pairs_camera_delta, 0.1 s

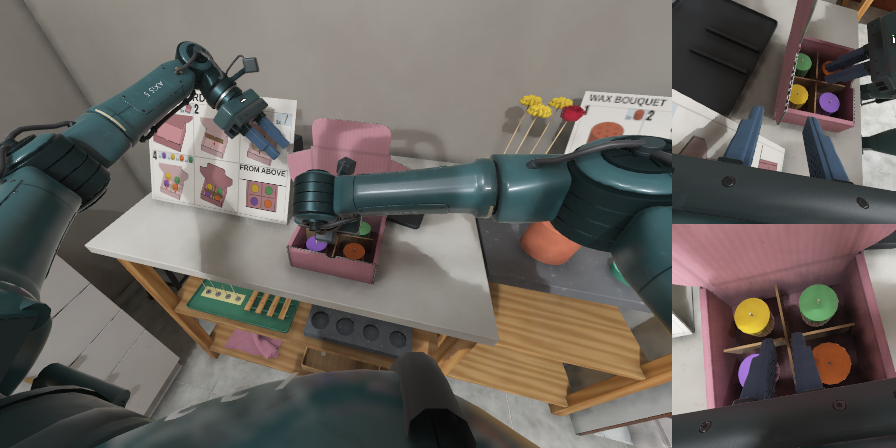R 2 5 546, 13 19 97, 97 15 -16, 16. L -126 -166 561, 69 64 35, -26 66 -70, 40. Base. Head 16 44. Camera 477, 0 -72 -70

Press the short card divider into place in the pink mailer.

R: position x=-1 y=+18 z=+17 rotation rx=+0.0 ry=+0.0 rz=+0.0 | L: position x=+0 y=+0 z=+0 | head pan=-0.1 tilt=+0.0
